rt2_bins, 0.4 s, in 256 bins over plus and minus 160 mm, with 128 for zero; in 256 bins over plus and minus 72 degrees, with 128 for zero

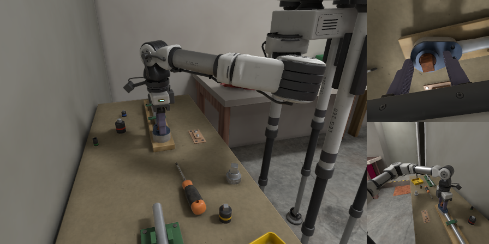R 691 29 63, 0 0 -100, -6 -100 0, 50. Camera 799 677 392, -24 -87 -44, -96 29 -4

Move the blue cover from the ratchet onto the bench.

0 128 128 127 128 128 128 176
